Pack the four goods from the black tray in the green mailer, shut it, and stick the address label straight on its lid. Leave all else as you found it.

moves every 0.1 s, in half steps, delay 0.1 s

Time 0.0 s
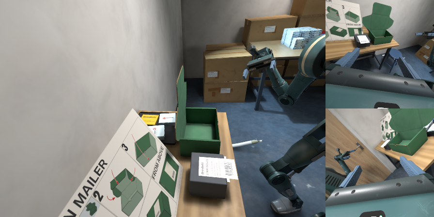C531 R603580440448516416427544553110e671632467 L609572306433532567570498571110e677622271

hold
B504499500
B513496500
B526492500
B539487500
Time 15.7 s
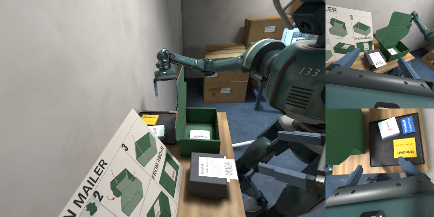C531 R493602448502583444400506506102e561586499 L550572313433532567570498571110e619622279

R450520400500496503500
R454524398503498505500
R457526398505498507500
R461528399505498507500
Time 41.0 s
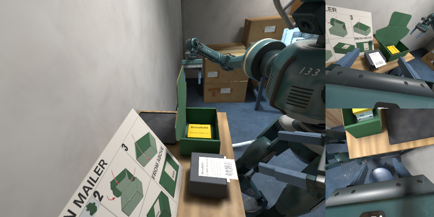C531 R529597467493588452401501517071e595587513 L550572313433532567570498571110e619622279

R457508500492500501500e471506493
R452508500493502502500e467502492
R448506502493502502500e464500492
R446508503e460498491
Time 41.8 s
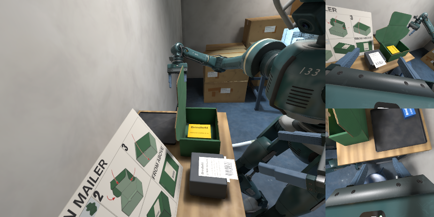C531 R508600467492583445401502517071e581587510 L550572313433532567570498571110e619622279

R455506511501504501500e471486493
R460504512e476486494
R467502511503502503500e480486496
R472502510e480486496
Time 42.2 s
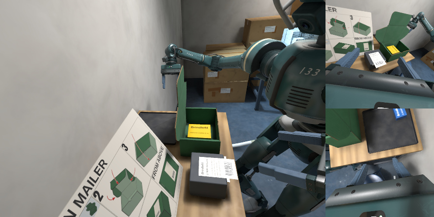C531 R499601469491584446402501519071e574584508 L550572313433532567570498571110e619622279

R479500508503502500500e487488497
R486500506e493490499
R492500503501502501500e497496500
hold
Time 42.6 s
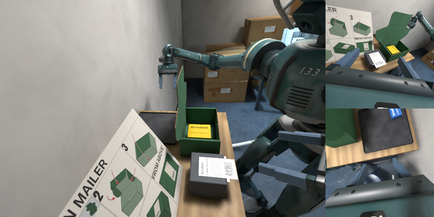C531 R496601470490585448402501519071e571581507 L550572313433532567570498571110e619622279

hold
R492502488
R483504474
R465508453497502500500
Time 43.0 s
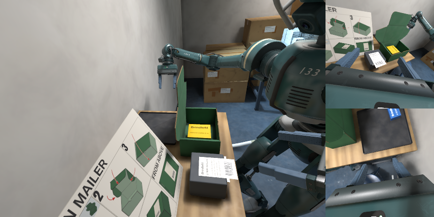C531 R494602469489585448402500520071e570582507 L550572313433532567570498571110e619622279

R452510433
R443510423497502500500
R441510419497502500500
R440512417496502502500
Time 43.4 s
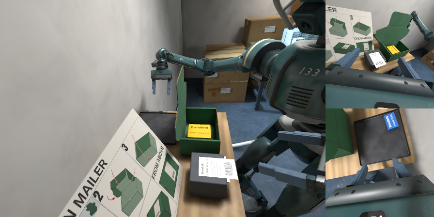C531 R484604455489584447402500521071e560586499 L550572313433532567570498571110e619622279

R440512417
R440512417499502501500
R440512417497504500500
R443516417496502502500
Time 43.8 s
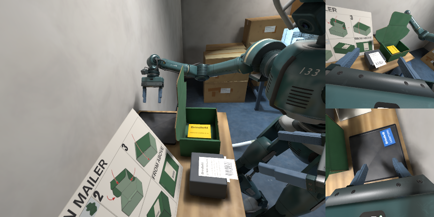C531 R472606437488583446402500522071e548588486 L550572313433532567570498571110e619622279

R444520418497502503500
R450530421
R457536427
R471532445
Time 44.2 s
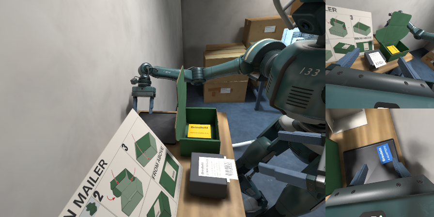C531 R462611420487582445403500523071e539588472 L550572313433532567570498571110e619622279

R481522464
R492512485
hold
R500500500
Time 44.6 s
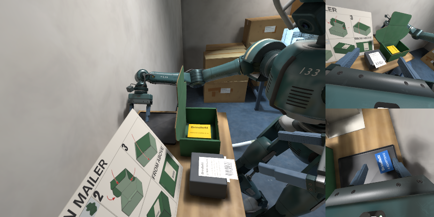C531 R458616414487582445403500523071e536588465 L550572313433532567570498571110e619622279

hold
R500502500
R496512502499500499500
R490526505499500499497
R486540506
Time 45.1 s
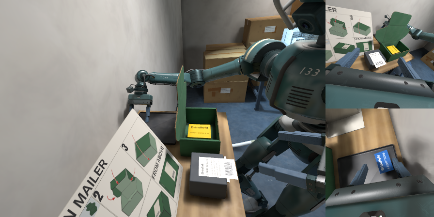C531 R458617414487582444403500523071e536588464 L550572313433532567570498571110e619622279

R486548506
R490544505500498500500
R494536500
R497530500
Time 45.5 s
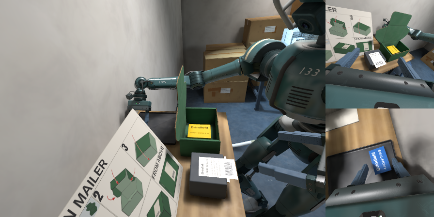C531 R456626415488582444403501522068e536589462 L550572313433532567570498571110e619622279

R500526500
R500514500
hold
hold
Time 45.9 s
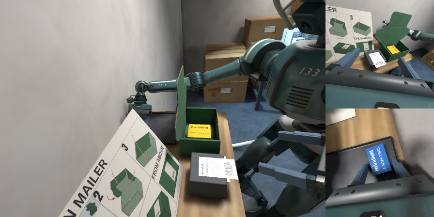C531 R456630415488582444402500522068e536590461 L550572313433532567570498571110e619622279

R500500500500500500497
hold
R500500500500500500497
hold
R500500500500500500497
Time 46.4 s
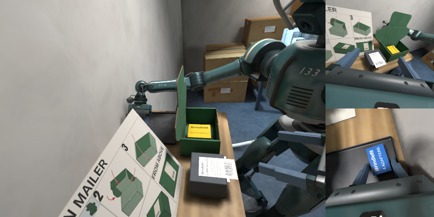C531 R456630415488582444402500522062e536590461 L550572313433532567570498571110e619622279

hold
R500500500500500500497
hold
R500500500500500500497
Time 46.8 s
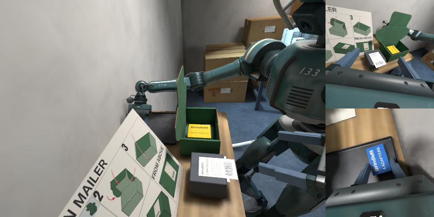C531 R456630415488582444402500522056e536590461 L550572313433532567570498571110e619622279

hold
R501500501500500500497
hold
R500500500
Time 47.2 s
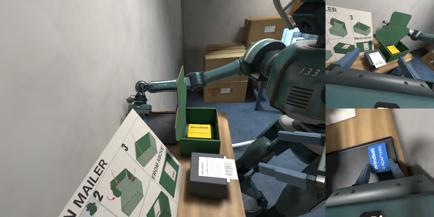C531 R456630415488582444402500522052e536590461 L550572313433532567570498571110e619622279

hold
R500500500500500500497
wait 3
R500482500
R503462503
R518440519497504500500e512502532
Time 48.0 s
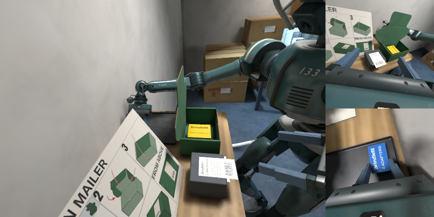C531 R456629415488582444403501522051e536590461 L550572313433532567570498571110e619622279

R538430539496508499500
R559430557491510498500
R569436567490508499500
R574444571491506498500
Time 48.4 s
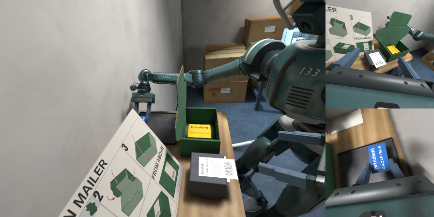C531 R462616422485580442404502527051e541591472 L550572313433532567570498571110e619622279

R575446572493506499500
R574450573494502500500
R574454576497498503500
R577456576500496503500
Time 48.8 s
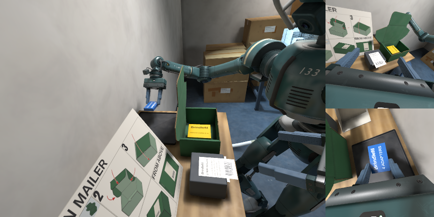C531 R477604437482577439405503531051e553592490 L550572313433531567570498571110e619622279

R580460576502492504500
R584464577506488502500e571468558
R588470575510484501500
R596476566515480498500
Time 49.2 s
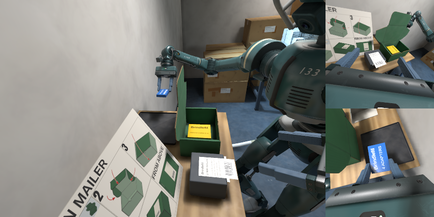C531 R493596454483578439404499527051e568586504 L550572313433531567570498571110e619622279

R604484552519476493500
R607494530523474489500
R605502508526472486500
R601510477525472487500
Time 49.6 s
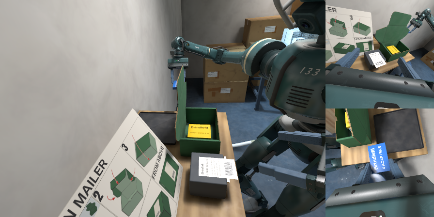C531 R513592465494585448401500512051e583574514 L550572313433531567570498571110e619622279

R593514449518476492500e513516501
R582516423507482495500e510510501
R565516405497488500500e503502500
R546514391489494504500
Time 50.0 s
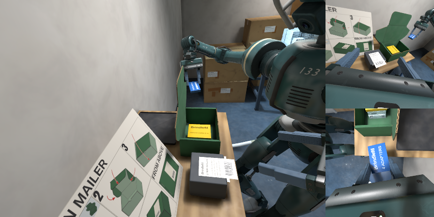C531 R533594456506592460400505495051e586575515 L550572313433532567570498571110e619622279

R529512386483502507500e489482501
R511510395479510508500e486484498
R497508407479516508500e474518490
R485508409482520508500e450558475
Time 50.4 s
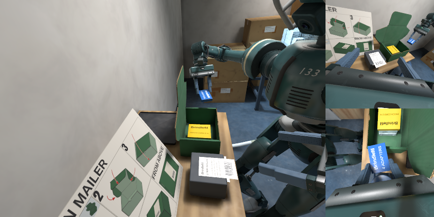C531 R540597434502588453400500496051e585572515 L550572313433532567570498571110e619622279

R470508398483526507500e421592454
R460508392486528504500e401592428
R457508392491524498500e393580410
R457508403495516493500
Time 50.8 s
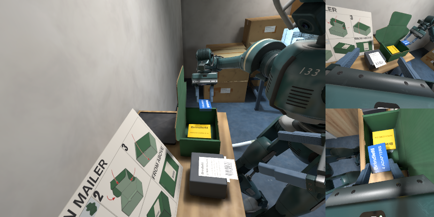C531 R535599414490582444401496513051e570587505 L550572313433532567570498571110e619622279

R467508428
R479506457500504497500
R490502481
hold
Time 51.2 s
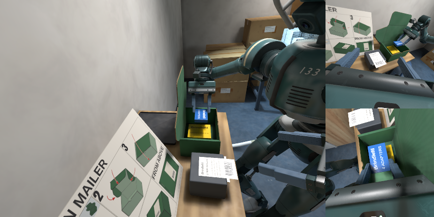C531 R529601398489582444402500520051e555595489 L550572313433532567570498571110e619622279

hold
hold
hold
R500510500
R500522503
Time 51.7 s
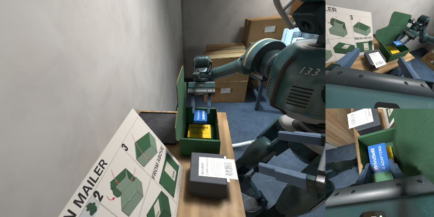C531 R528601397488582444402500520051e554595489 L550572313433532567570498571110e619622279

R499534501
R499538501500502500500
R497536500
R499532499
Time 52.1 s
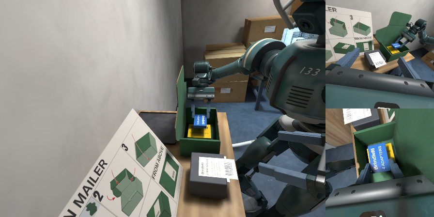C531 R528608397488582444402500521051e557598490 L550572313433532567570498571110e619622279

R498528496
R500526494
R500522494
R498518496499500501515
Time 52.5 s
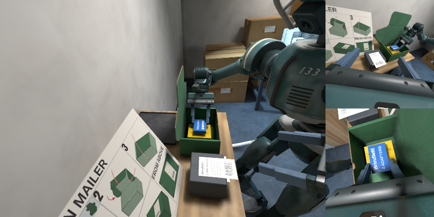C531 R528614397488582444402500521051e560600491 L550572313433532567570498571110e619622279

R499512499
R500506500500500500500
R500500500
hold
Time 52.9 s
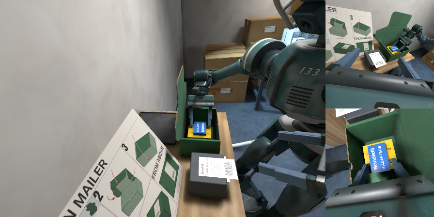C531 R528616396488582444402500521066e561601491 L550572313433532567570498571110e619622279

hold
R497484497
R495464493
R505436488497504500500
R519414485496510502500
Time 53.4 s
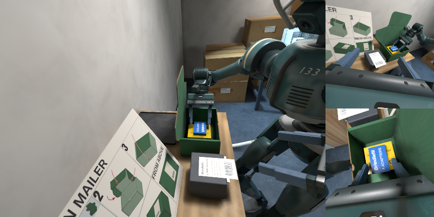C531 R527612396488582444402500521066e559600490 L550572313433532567570498571110e619622279

R530400484495512503500
R532394485492514503500
R528392487492514503500
R521392489493512502500
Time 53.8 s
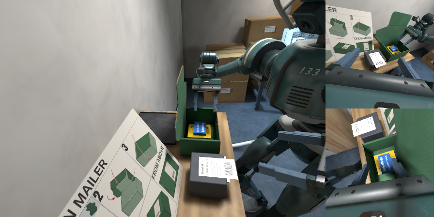C531 R532592393482579442404499529066e550594485 L550572313433532567570498571110e619622279

R509390492496510502500
R500388494496508502500e453418469
R487388497496508502500e465410482
R472390499494508500500e480406493
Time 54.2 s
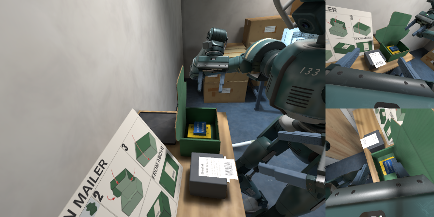C531 R535569391476576440407499537066e539580477 L550572313433532567570498571110e619622279

R453398504496508502500e490416499
R435406510495508503500e493436493
R419424513495508503500e495460488
R406442516495508503500
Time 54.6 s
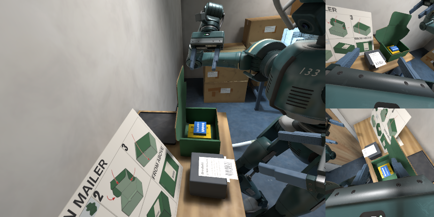C531 R526548392471574440409499542066e536562475 L550572313433532567570498571110e619622279

R398464519496508502500
R398476519495508503500
R419490516495508503500
R445496510
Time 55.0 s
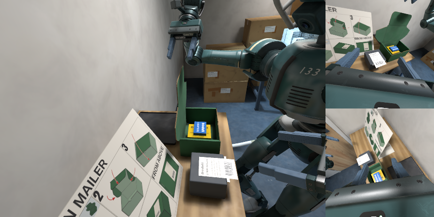C531 R506539395468572439412500547066e535559473 L550572313433532567570498571110e619622279

R473500506
hold
hold
R500500500
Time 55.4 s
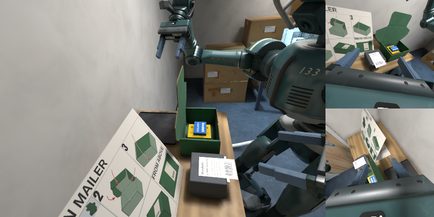C531 R498538396466571438413500549066e535559472 L550572313433532567570498571110e619622279

B499500499
B492498490
B479494475
B465490457
B453488443
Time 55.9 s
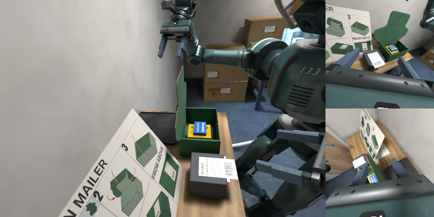C531 R501539401464571440414500551066e541559477 L551572317435532569572498569110e619622281

B447487435
B445486432
B449487437
B456489446
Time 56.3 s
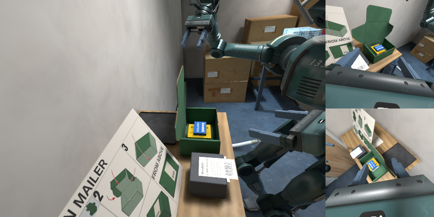C531 R527538432453571447425500566066e578559499 L560572340448532580584498555110e620622293

B468492461
B483495479
hold
hold
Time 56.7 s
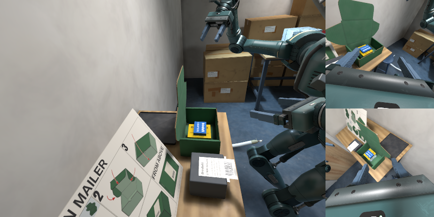C531 R547538451447571453433500575066e606559511 L569571355458532585590498544110e623622300

hold
hold
hold
hold
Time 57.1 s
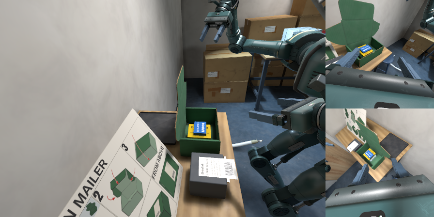C531 R546538450447571453433500574066e605559511 L568572355458532585589498545110e622622300

L497498500
R497504500501498499500 L490488502496502499500
R493510499501496499500 L477476501490504499500
R484518500505490497500 L459460504480510501500
R477524499508486497492 L445446508472516502490
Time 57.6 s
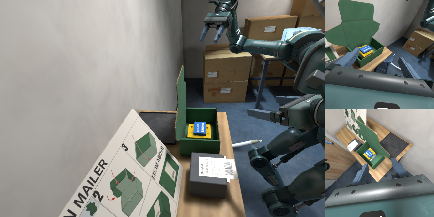C531 R545539450449572453432500573066e605559510 L566569355460535585590499543110e618618297

R472532499510482495500 L438440512467516501500
R470538498511480494486 L438444512467516501485
R469538499512478492500 L437454517465516501500
R470536498512478492496 L433462521465518501483
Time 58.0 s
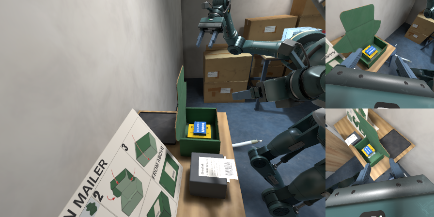C531 R540545450457576452424498565051e602560508 L554558357469552579595507532091e601593289

R470538498511478494500 L425476530466518502500e427406543
R470540498511478494496 L417492536466518502477e443408540
R467542498511480494500 L408518531467516501500e456424541
R466542496511480494497 L402538520469514502479e462444546
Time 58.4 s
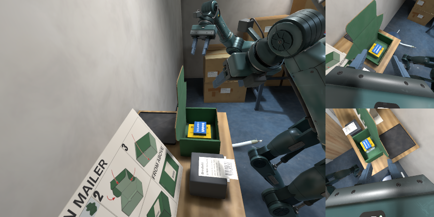C531 R534554449469582452414497551043e598560503 L539553362479571567598513516066e585573296

R467544495511478494500 L401552503469516502500e468458549
R467546495514478494500 L404556487469516502491
R464546495512480495500 L412552473466518502500
R466548494511480494500 L421548462466518502500e479456551
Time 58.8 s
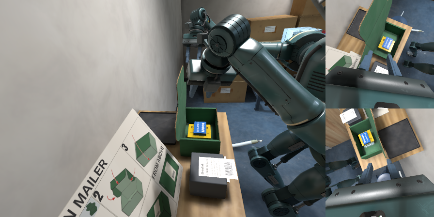C531 R527563448481587456407498537040e594559496 L519562363486584552599514502041e578563307

R470544495511482494500 L431538460466518502500
R476538494510484495500 L441530461466516502500
R483526495507488498500 L457522473473512503500
R489520498504494498500 L475518483482508503500
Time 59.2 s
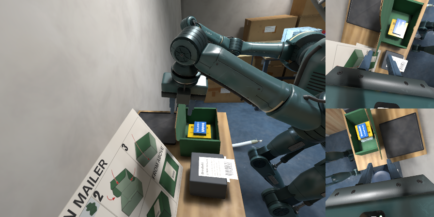C531 R521572447490591461403500524040e590557487 L505570354492594532598513487041e573553318

L488510492492506501500
R499502499500500500500 L496504499
hold
hold
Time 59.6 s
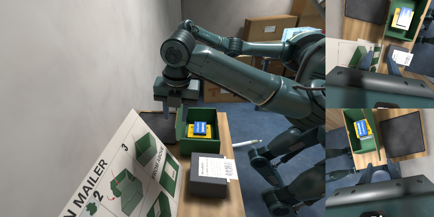C531 R519574446492592462402500521040e589557485 L501572351493597525598512482041e572550323

R500516494500500500497 L500510506499500499500
R501534487500500500491 L501522508498500496495
R500548482 L500538516497502492500
R500552479500500500491 L500546518496504489488
